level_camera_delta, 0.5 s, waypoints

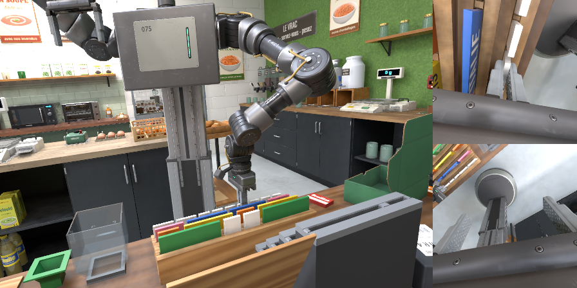R -366 -152 722, 0 100 0, -100 0 2, 110. L 56 394 742, -1 100 0, -36 -1 93, 7. Base. Camera 447, -2 23 97, 100 8 0

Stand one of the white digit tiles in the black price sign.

R500500500 L501454499500500500493 B500500500
